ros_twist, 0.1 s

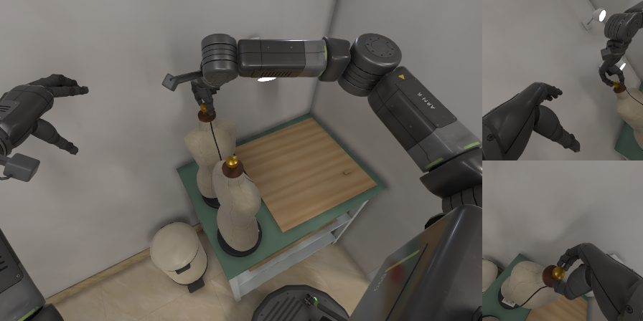R 618 -138 1185, 3 -4 -100, 95 -30 4, 29, tips 15 25 124, 24 70 126, 6 68 125, -10 41 61, -21 40 56. L 644 145 1317, 33 -47 -82, -47 67 -58, 96, tips 15 12 123, 21 -106 124, 4 -106 125, -13 -107 122, -28 -104 102. Base. Camera 164 170 1640, 44 -41 -80, -72 -70 -3

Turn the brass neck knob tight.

right_twist: {linear: {x: -0.001, y: -0.008, z: -0.002}, angular: {x: -0.02, y: 0.02, z: 1.86}}
right_gripper: {position: 0.030}
right_thumb: {thumb_x: 0.000, thumb_y: 0.000, thumb_z: 0.000}
right_index: {index_x: 0.000, index_y: 0.000, index_z: 0.000}
right_middle: {middle_x: 0.000, middle_y: 0.000, middle_z: 0.000}
right_ring: {ring_x: 0.000, ring_y: 0.000, ring_z: 0.000}
right_little: {little_x: 0.000, little_y: 0.000, little_z: 0.000}
left_twist: {linear: {x: 0.000, y: -0.004, z: 0.001}, angular: {x: 0.00, y: 0.00, z: 0.00}}
left_gripper: {position: 0.096}
left_thumb: {thumb_x: 0.000, thumb_y: 0.000, thumb_z: 0.000}
left_index: {index_x: 0.000, index_y: 0.000, index_z: 0.000}
left_middle: {middle_x: 0.000, middle_y: 0.000, middle_z: 0.000}
left_ring: {ring_x: 0.000, ring_y: 0.000, ring_z: 0.000}
left_little: {little_x: 0.000, little_y: 0.000, little_z: 0.000}
cmd_vel: {linear: {x: 0.000, y: 0.000}, angular: {z: 0.00}}
